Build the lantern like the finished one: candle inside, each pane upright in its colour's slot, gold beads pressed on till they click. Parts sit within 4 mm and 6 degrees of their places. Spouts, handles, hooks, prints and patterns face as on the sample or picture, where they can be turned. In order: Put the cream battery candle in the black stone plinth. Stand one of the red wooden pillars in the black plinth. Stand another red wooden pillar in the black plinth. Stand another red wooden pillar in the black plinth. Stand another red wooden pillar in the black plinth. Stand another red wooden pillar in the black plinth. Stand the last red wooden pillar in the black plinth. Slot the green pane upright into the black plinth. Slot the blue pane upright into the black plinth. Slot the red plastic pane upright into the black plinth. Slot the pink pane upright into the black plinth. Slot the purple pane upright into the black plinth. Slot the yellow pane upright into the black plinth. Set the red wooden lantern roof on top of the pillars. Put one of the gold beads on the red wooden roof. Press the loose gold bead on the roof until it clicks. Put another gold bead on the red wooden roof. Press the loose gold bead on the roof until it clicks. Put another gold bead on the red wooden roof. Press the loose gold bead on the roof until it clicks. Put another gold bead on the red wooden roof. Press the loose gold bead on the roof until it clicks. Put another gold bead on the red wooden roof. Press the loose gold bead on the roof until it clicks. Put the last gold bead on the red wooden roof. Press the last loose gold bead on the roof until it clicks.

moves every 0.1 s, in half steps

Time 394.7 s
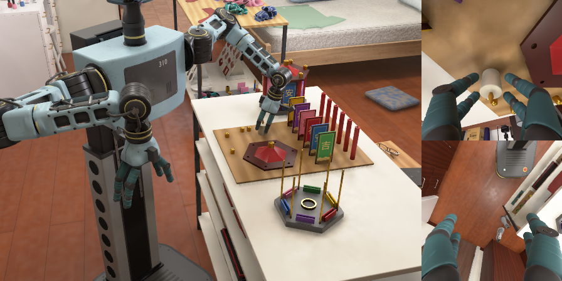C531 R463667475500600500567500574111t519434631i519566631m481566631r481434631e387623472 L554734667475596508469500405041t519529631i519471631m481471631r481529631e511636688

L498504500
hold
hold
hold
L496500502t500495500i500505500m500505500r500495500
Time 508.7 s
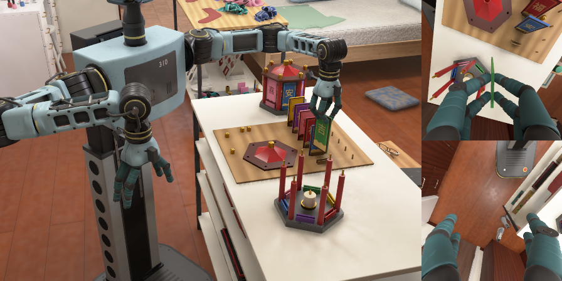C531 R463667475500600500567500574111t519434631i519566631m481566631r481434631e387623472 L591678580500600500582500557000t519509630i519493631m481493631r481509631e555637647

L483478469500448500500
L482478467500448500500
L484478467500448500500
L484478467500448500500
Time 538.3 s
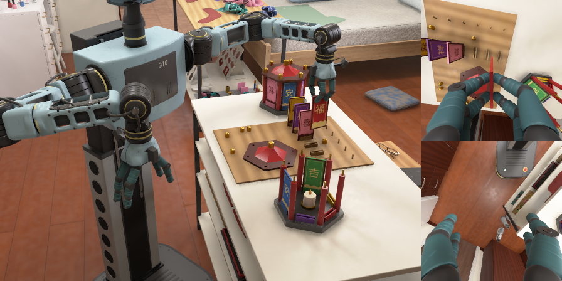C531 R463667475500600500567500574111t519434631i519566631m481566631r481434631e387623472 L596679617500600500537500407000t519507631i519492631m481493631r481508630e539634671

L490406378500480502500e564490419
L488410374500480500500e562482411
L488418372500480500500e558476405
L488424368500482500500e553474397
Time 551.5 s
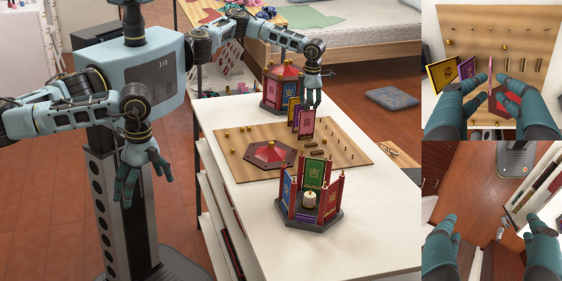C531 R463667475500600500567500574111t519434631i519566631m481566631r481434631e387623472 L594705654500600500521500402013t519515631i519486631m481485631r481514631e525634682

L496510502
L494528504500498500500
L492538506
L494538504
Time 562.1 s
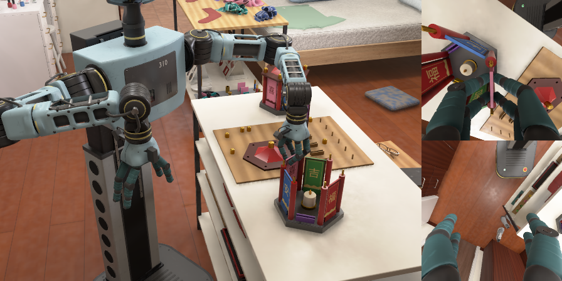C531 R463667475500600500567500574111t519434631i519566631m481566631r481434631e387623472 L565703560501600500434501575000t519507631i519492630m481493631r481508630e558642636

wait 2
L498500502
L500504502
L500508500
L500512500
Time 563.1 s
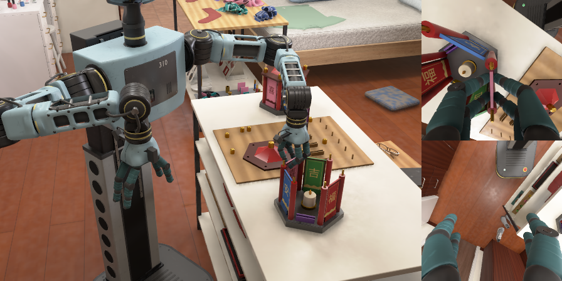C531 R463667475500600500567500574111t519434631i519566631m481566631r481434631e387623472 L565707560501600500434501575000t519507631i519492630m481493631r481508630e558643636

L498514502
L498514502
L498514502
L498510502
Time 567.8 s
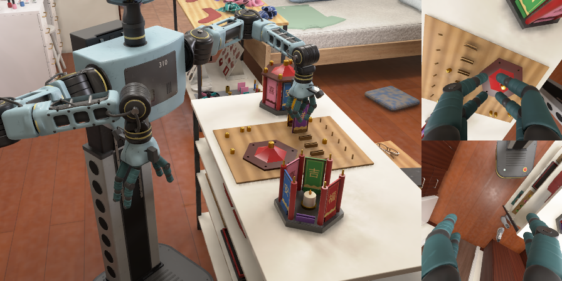C531 R463667475500600500567500574111t519434631i519566631m481566631r481434631e387623472 L579695615500600500419500442012t519514631i519486631m481485631r481514631e534633676

L515506573500448500500e465496526
L515504571500448498500e467498524
L515504571500448498500
L515504571500448500500
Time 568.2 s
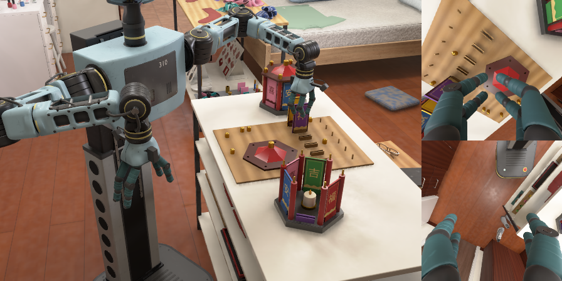C531 R463667475500600500567500574111t519434631i519566631m481566631r481434631e387623472 L582696627500600500439500421012t519514631i519486631m481485631r481514631e528632680

L515506571500450500500
L515504571500450500500
L515504573502450500500
L515504573502448500500
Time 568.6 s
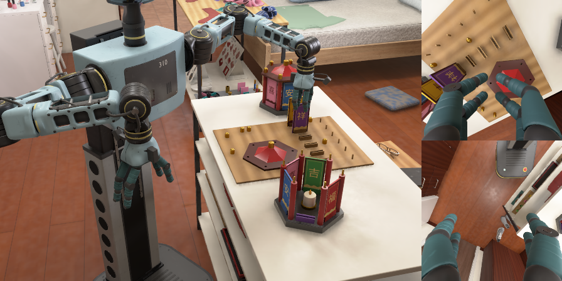C531 R463667475500600500567500574111t519434631i519566631m481566631r481434631e387623472 L584697638500600500463500407012t519514631i519486631m481485631r481514631e524631683

L513506571502448500500
L515506571500448498500e478500511
L515506571500450498500e482502509
L515506571500450498500e486500507
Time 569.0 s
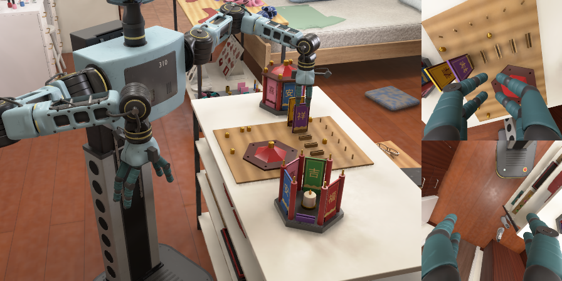C531 R463667475500600500567500574111t519434631i519566631m481566631r481434631e387623472 L587698649500600500491500400012t519514631i519486631m481485631r481514631e520630684

L515508571500450500500e490498504
L513510571502450500500e490498504
L513512571502456500500e496502502
L513516571502470500500
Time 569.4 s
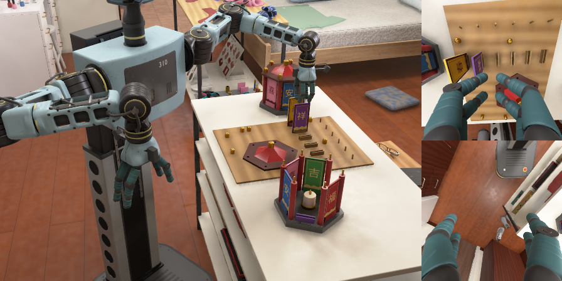C531 R463667475500600500567500574111t519434631i519566631m481566631r481434631e387623472 L590700661500600500517500401012t519514631i519486631m481485631r481514631e519630685

L513520563
L510522548
L505520530500498498500
L501514514
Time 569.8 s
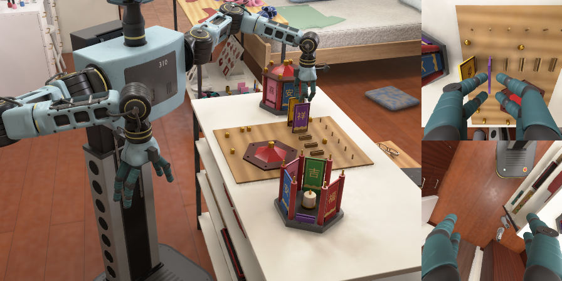C531 R463667475500600500567500574111t519434631i519566631m481566631r481434631e387623472 L592704668500600500521500402012t519514631i519486631m481485631r481514631e519631685

L498510506
hold
hold
hold
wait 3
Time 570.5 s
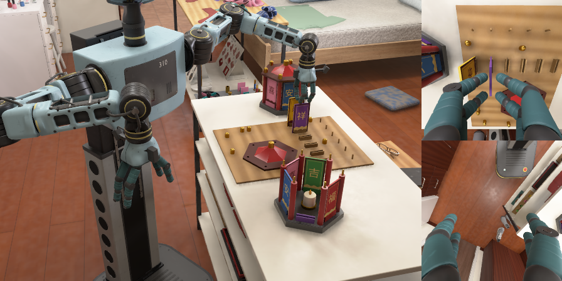C531 R463667475500600500567500574111t519434631i519566631m481566631r481434631e387623472 L592705668500600500521500402012t519514631i519486631m481485631r481514631e519631685

L498498498
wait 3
L494516502
L492532504500498500500
L492540504
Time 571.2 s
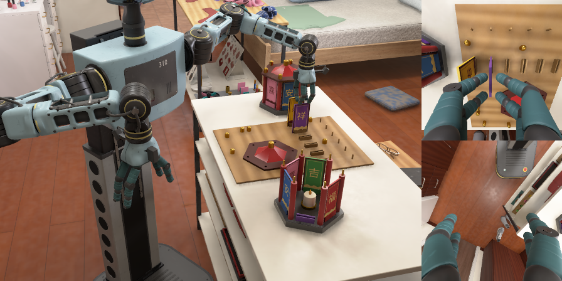C531 R463667475500600500567500574111t519434631i519566631m481566631r481434631e387623472 L591706668500600500521500402012t519514631i519486631m481485631r481514631e519631685

L494536502
L496528500
L496518500
hold
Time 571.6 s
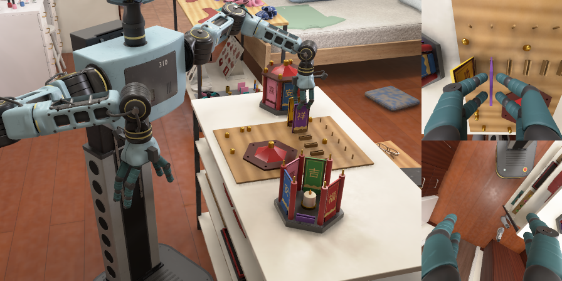C531 R463667475500600500567500574111t519434631i519566631m481566631r481434631e387623472 L591712669500600500522500402012t519514631i519486631m481485631r481514631e520631684

hold
L498500500
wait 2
L498500502t500495500i500505500m500505500r500496500
hold
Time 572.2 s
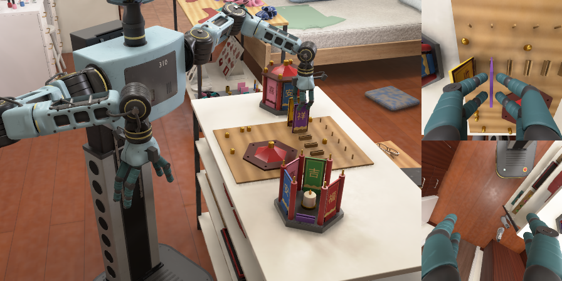C531 R463667475500600500567500574111t519434631i519566631m481566631r481434631e387623472 L591713669500600500522500402011t519514631i519486631m481486631r481514631e521631684

Lt500495500m500505500
Lt500495500i500505500m500505500r500496500
Lt500495500i500505500m500505500r500496500
Lt500501500i500500499m500503500
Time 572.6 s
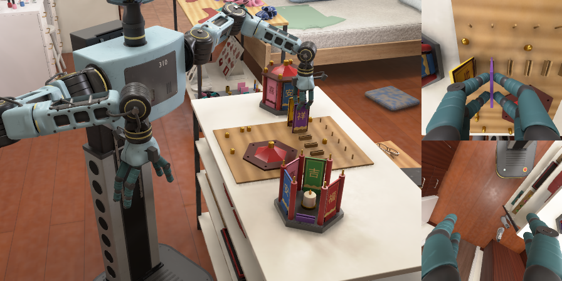C531 R463667475500600500567500574111t519434631i519566631m481566631r481434631e387623472 L591713669500600500522500402002t519509632i519491632m481491632r481510631e521631684

L498500500t500497498i500505497m500506497r500496498
Lt500491495i500514493m500514493r500488494
Lt500485492i500521489m500521488r500481489
Lt500485493i500522489m500522488r500479489
Lm500521488
L496494500
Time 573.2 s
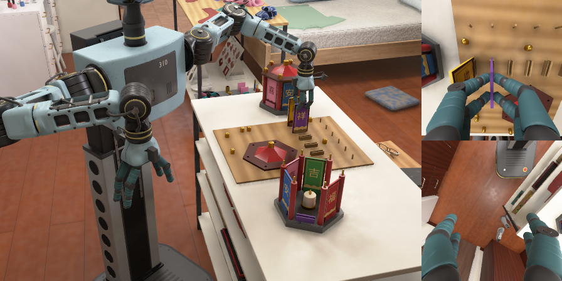C531 R463667475500600500567500574111t519434631i519566631m481566631r481434631e387623472 L591713669500600500522500402000t519508630i519492630m481493631r481508630e521631684

L496472500
L496446496e486498507
L495420476500504500500e484496507
L492404448500508500500e490496504
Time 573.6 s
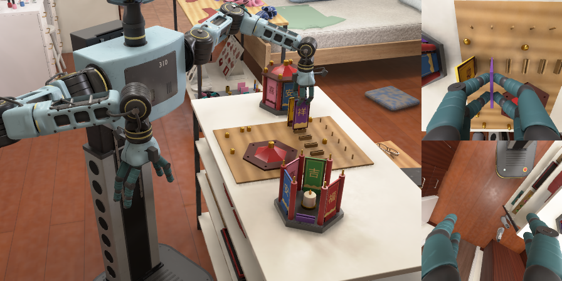C531 R463667475500600500567500574111t519434631i519566631m481566631r481434631e387623472 L591707668500600500522500402000t519507630i519492631m481493631r481508630e519631685

L486406417500512500500e500498500
L483416391500514500500
L480432371500516500500
L480442363500516500500
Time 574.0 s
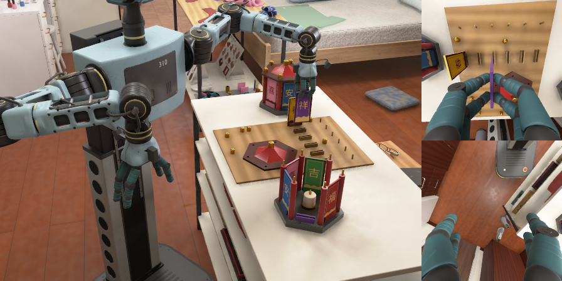C531 R463667475500600500567500574111t519434631i519566631m481566631r481434631e387623472 L589693653500600500515500401000t519507630i519492631m481493631r481508630e519630685

L477448359500516500500
L477452357500516502500
L477454357498516502500
L477454357498516502500
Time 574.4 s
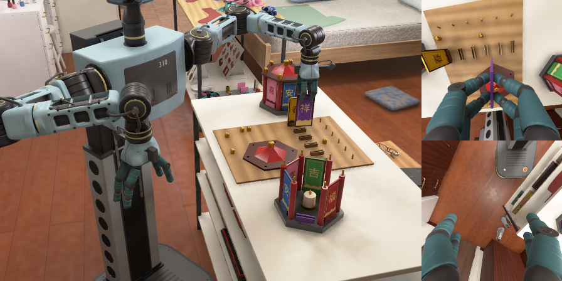C531 R463667475500600500567500574111t519434631i519566631m481566631r481434631e387623472 L586686633500600501507501400000t519507630i519492631m481493631r481508630e528631680

L477454357498516500500
L477454357500516500500
L477454357500516500500
L477454357498516500500
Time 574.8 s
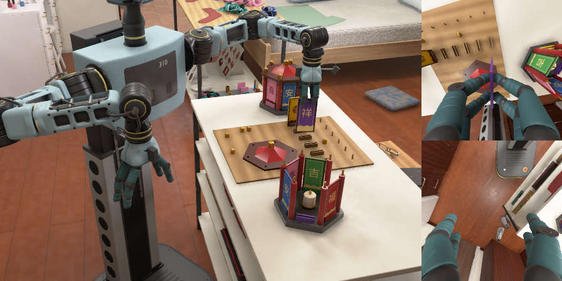C531 R463667475500600500567500574111t519434631i519566631m481566631r481434631e387623472 L583678608500600501497501400000t519507630i519492631m481493631r481508630e540633670

L479454357498516500500
Re498500500 L477454357498516500500e571504391
L477454357498516500500e562496381
L477454357500516500500
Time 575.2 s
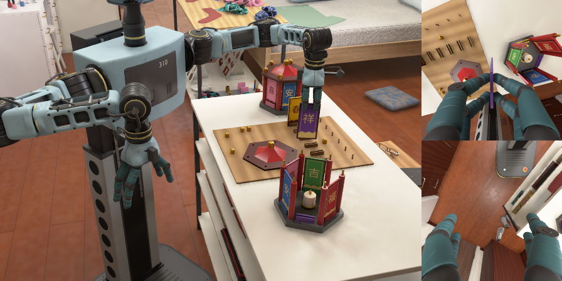C531 R463667475500600500567500574111t519434631i519566631m481566631r481434631e387623472 L580671585499600500488500401000t519507630i519492631m481493631r481508630e552635653

L477452357500516500500
L477452357498514498500
L477454357498516498500e522462365
L477456359498516500500e508446369
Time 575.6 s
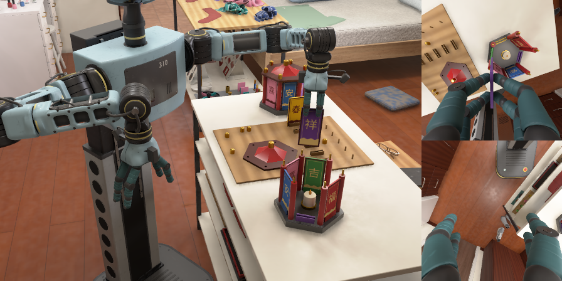C531 R463667475500600500567500574111t519434631i519566631m481566631r481434631e387623472 L577664562499600501480500402000t519507630i519492631m481493631r481508630e559632632

L477460359498516500500e498448364
L477468359498514498500e486456365
L480496363498512498500
L482526375498508498500
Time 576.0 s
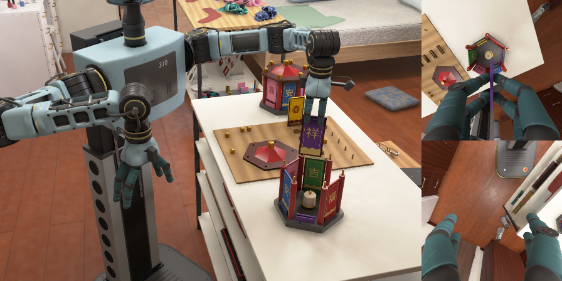C531 R463667475500600500567500574111t519434631i519566631m481566631r481434631e387623472 L574659539499600501472501404000t519507630i519492631m481493631r481508630e558625611

L488554412
L492570450
L497566482
L500552500
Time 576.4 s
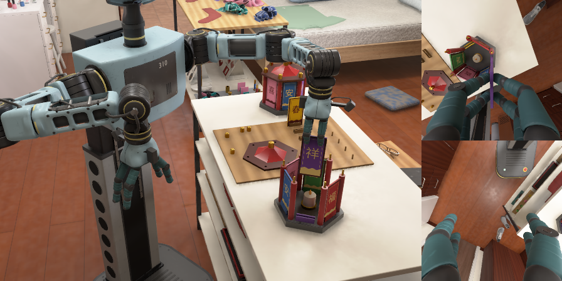C531 R463667474500600500567500574111t519434631i519566631m481566631r481434631e387623472 L572668527499600501470501405000t519507630i519492631m481493631r481508630e555627601

L500532504
L500518504
hold
hold
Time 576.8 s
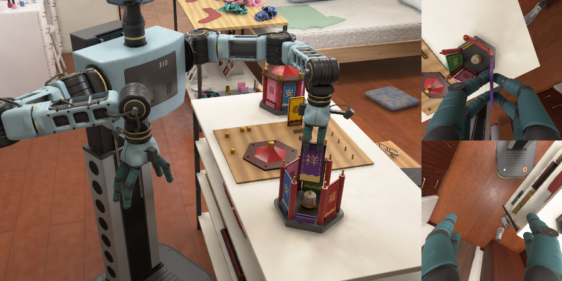C531 R463667475500600500567500574111t519434631i519566631m481566631r481434631e387623472 L572673527500600500470500405000t519507630i519492631m481493631r481508630e556629601

hold
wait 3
L500500506
hold
hold
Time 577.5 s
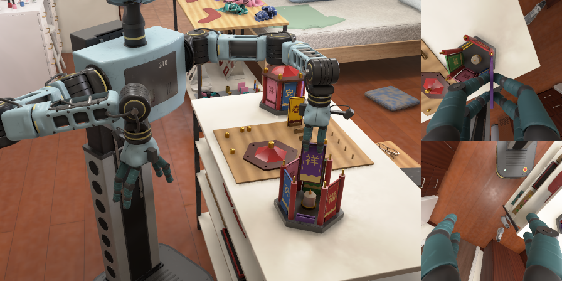C531 R463667475500600500567500574111t519434631i519566631m481566631r481434631e387623472 L572673528500600500470500405000t519507630i519492631m481493631r481508630e556629602

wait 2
L498500502500502500500
L500502502
L500506502500504500500
L500510504
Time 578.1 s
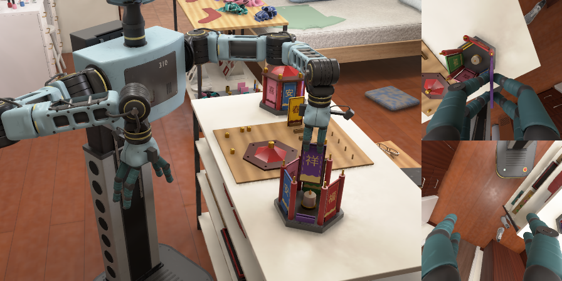C531 R463667475500600500567500574111t519434631i519566631m481566631r481434631e387623472 L573673528500600500469500405000t519507630i519492631m481493631r481508630e556630602

L500512504
L500512504
L500510502
L498510502
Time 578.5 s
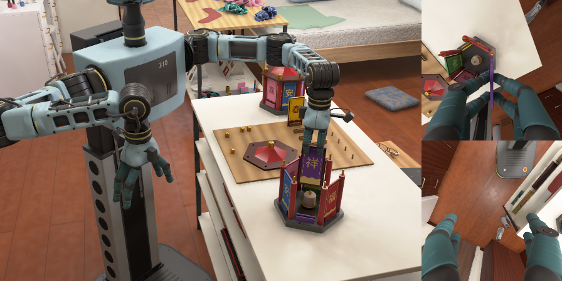C531 R463667475500600500567500574111t519434631i519566631m481566631r481434631e387623472 L573675528500600500468500405000t519507630i519492631m481493631r481508630e556631602

L498508502
hold
hold
hold
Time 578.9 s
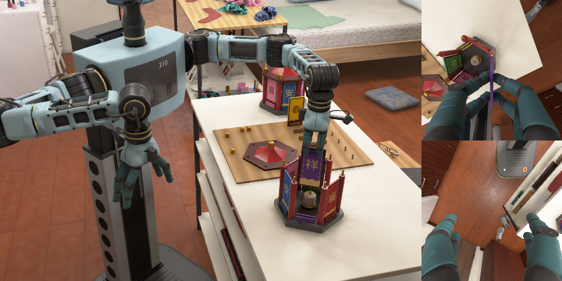C531 R463667475500600500567500574111t519434631i519566631m481566631r481434631e387623472 L573677528500600500468500405000t519507630i519492631m481493631r481508630e556631602

hold
L498520502
L500544502
L500576504
L500598504
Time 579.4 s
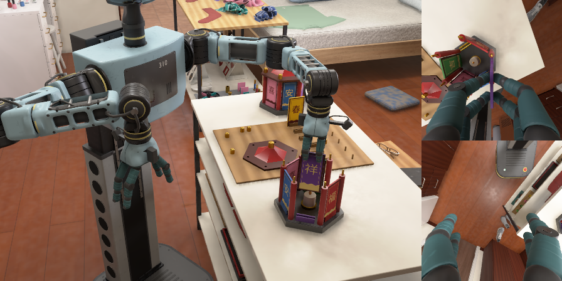C531 R463667475500600500567500574111t519434631i519566631m481566631r481434631e387623472 L573682528499600500468500405000t519507630i519492631m481493631r481508630e556633602

L500604504
L498598504
L498578504
L498558502t500487494r500480488
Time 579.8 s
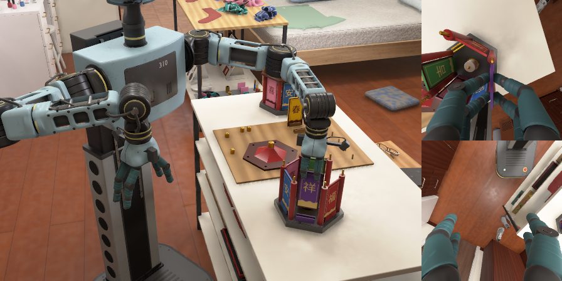C531 R463667475500600500567500574111t519434631i519566631m481566631r481434631e387623472 L573696528499600501468500405000t519507630i519492631m481493631r481508630e556640603

L498538502
L498524502
hold
hold
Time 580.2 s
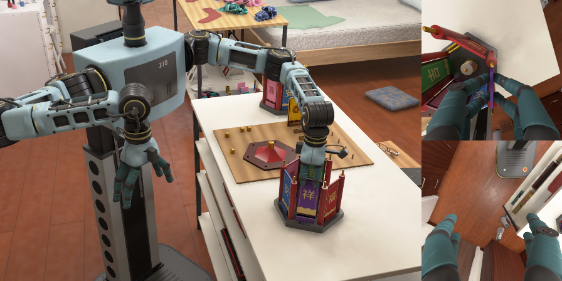C531 R463667475500600500567500574111t519434631i519566631m481566631r481434631e387623472 L573703528500600500468500405000t519508630i519492631m481493631r481508630e556642602

hold
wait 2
L500502504
L500506504
L500510504
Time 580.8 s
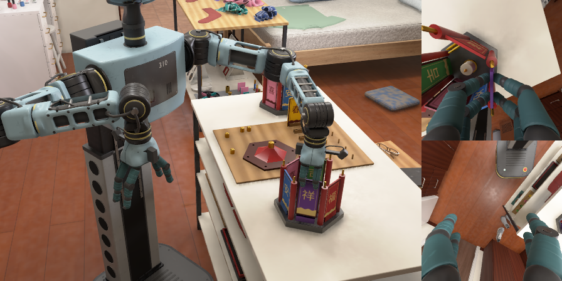C531 R463667475500600500567500574111t519434631i519566631m481566631r481434631e387623472 L573704528500600500468500405000t519508630i519492631m481493631r481508630e556643603

L500512502
L498514502
L498514502
L498514502
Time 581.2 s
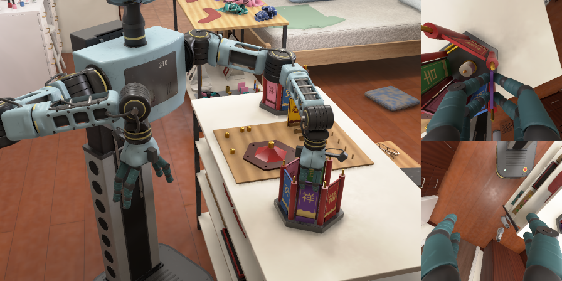C531 R463667475500600500567500574111t519434631i519566631m481566631r481434631e387623472 L573706528499600500468500405000t519508630i519492631m481493631r481508630e556644602

L498514502
L498514502
L498514502
L500512502
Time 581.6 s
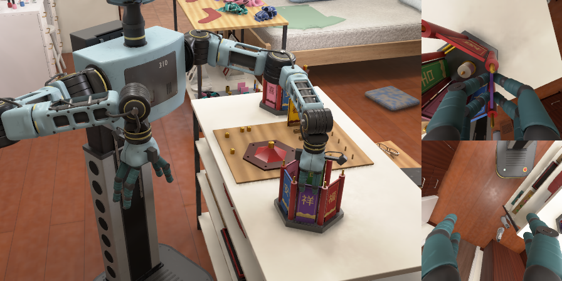C531 R463667475500600500567500574111t519434631i519566631m481566631r481434631e387623472 L573709528499600500468500405000t519508630i519492631m481493631r481508630e556645602

L500508502
hold
L500498502
L500498502
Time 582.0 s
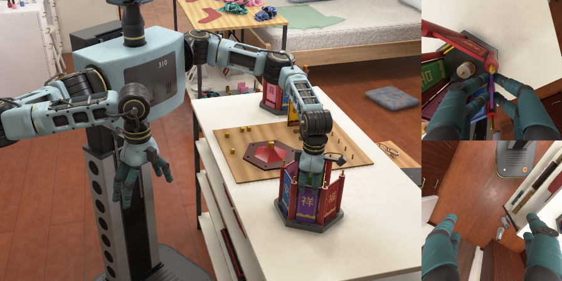C531 R462667475500600500567500574111t519434631i519566631m481566631r481434631e387623472 L573709528500600500468500405000t519508630i519492631m481493631r481508630e555645602

hold
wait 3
Lt500493497i500511495m500511495r500490495
Lt500499500i500501500m500501500r500499500
Lt500502500i500498500m500498500r500502500
